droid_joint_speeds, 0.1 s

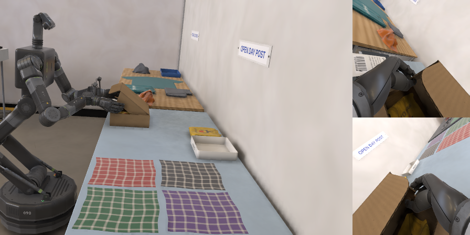R joints 30 25 -51 110 -41 -76 157, 565 -141 143, 93 34 -15, 34 -94 0, 27, tips 15 27 124, 21 70 126, 4 69 126, -13 67 121, -28 68 109. L joints 23 19 -42 109 -46 -70 151, 565 135 142, 93 -34 -14, -34 -94 0, 0, tips 16 -38 124, 23 -53 126, 4 -53 124, -13 -50 121, -28 -49 109. Torso joints 279. Base. Camera 666 -2190 674, 12 95 -28, 99 -10 10

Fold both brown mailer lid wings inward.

[-0.11, 0.09, 0.02, 0.21, -0.01, -0.07, -0.04, 0.76, 0.000, 0.000, 0.000, 0.000, -0.012, 0.003, 0.002, -0.022, -0.001, 0.000, 0.000, 0.000, 0.000, 0.000, 0.000, 0.00, 0.00, 0.00, 0.00, 0.00, 0.00, 0.00, 1.00, 0.000, 0.000, 0.000, 0.000, 0.000, 0.000, 0.000, 0.000, 0.000, 0.000, 0.000, 0.000, 0.000, 0.000, 0.000, 0.000, 0.000, 0.000, 0.00]
